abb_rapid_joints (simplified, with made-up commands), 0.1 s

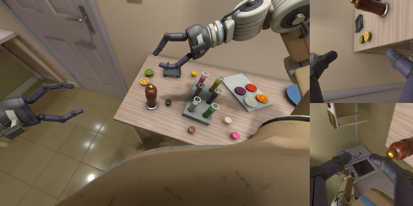R joints 64 59 -33 130 -60 13 -77, 373 -131 248, 27 84 -46, -31 -38 -87, 28, tips 0 -24 146, 0 20 146. L joints 13 56 7 132 -61 17 87, 346 183 178, 31 -89 -33, -39 20 -90, 80, tips 0 49 146, 0 -48 147. Torso joints 467. Base. Head -18 59. Camera 87 -20 471, 49 -16 -86, -30 -95 0
T_ROB_R: MoveAbsJ [64.0,58.9,-33.5,129.9,-60.3,13.3,-76.9], v10, fine, tool0;
T_ROB_R: g_MoveTo 27.6;
T_ROB_R: Set_thumb [0.0,-23.7,145.7];
T_ROB_R: Set_index [0.0,20.5,145.9];
T_ROB_L: MoveAbsJ [12.6,56.4,6.7,131.8,-61.2,17.2,86.8], v10, fine, tool0;
T_ROB_L: g_MoveTo 80.4;
T_ROB_L: Set_thumb [0.0,49.0,146.3];
T_ROB_L: Set_index [0.0,-48.0,146.9];
Set_torso [467.4];
Set_base [0.0,0.0,0.0];
Set_head [-17.7,59.1];

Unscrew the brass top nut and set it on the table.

T_ROB_R: MoveAbsJ [67.8,56.8,-34.8,129.8,-64.6,12.9,-65.5], v200, fine, tool0;
T_ROB_R: g_MoveTo 34.5;
T_ROB_R: Set_thumb [0.0,-26.0,146.4];
T_ROB_R: Set_index [0.0,26.0,147.1];
T_ROB_L: MoveAbsJ [18.1,55.4,0.2,131.8,-62.5,14.4,78.7], v300, fine, tool0;
T_ROB_L: g_MoveTo 80.8;
T_ROB_L: Set_thumb [0.0,49.2,145.9];
T_ROB_L: Set_index [0.0,-48.4,146.9];
Set_base [0.1,-0.1,0.0];
Set_head [-17.7,59.0];
